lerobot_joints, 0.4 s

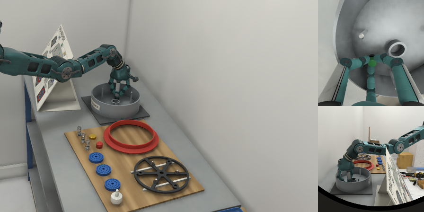R joints -28 59 41 -15 -62 -153, 662 282 42, 2 5 -100, -100 -6 -2, 14, tips 0 -12 150, 14 8 151, -15 9 151. Torso joints 583. Base. Camera 75 -1301 945, 40 78 -49, 91 -39 13
{"j1.pos": -27.5, "j2.pos": 59.4, "j3.pos": 41.4, "j4.pos": -15.0, "j5.pos": -62.3, "j6.pos": -152.8, "grip.pos": 9, "thumb_x.pos": 0.0, "thumb_y.pos": -11.6, "thumb_z.pos": 150.4, "index_x.pos": 14.4, "index_y.pos": 8.3, "index_z.pos": 151.0, "middle_x.pos": -14.8, "middle_y.pos": 8.5, "middle_z.pos": 150.9, "t1.pos": 583.1, "forward.pos": 0.0, "left.pos": 0.0, "turn_left.pos": 0.0}

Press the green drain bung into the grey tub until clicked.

{"j1.pos": -27.5, "j2.pos": 61.5, "j3.pos": 32.0, "j4.pos": -16.0, "j5.pos": -55.9, "j6.pos": -150.7, "grip.pos": 21, "thumb_x.pos": 0.0, "thumb_y.pos": 18.4, "thumb_z.pos": 128.4, "index_x.pos": -23.7, "index_y.pos": -14.7, "index_z.pos": 116.1, "middle_x.pos": 23.2, "middle_y.pos": -14.5, "middle_z.pos": 116.0, "t1.pos": 582.2, "forward.pos": 0.1, "left.pos": 0.0, "turn_left.pos": 0.0}
